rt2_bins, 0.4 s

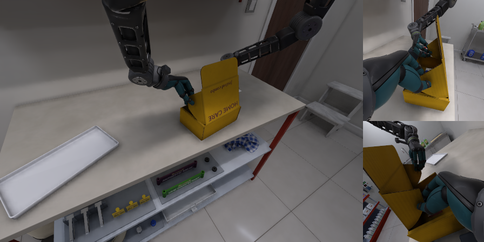R 188 96 977, -81 47 -35, 51 86 -3, 2, tips 18 37 124, 22 53 125, 4 55 126, -12 47 120. L 210 298 1005, -56 -25 -79, -33 94 -7, 0, tips 21 -38 124, 21 -52 124, 3 -52 126, -12 -45 119. Base. Camera -122 704 1359, 51 -55 -66, -70 -71 5

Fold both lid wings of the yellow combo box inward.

0 129 127 128 128 128 128 255 128 127 128 127 126 127 128 128 128 128 128 128 129 129 128 129 129 128 255 126 128 128 128 128 128 128 129 127 127 125 128 128 128 128
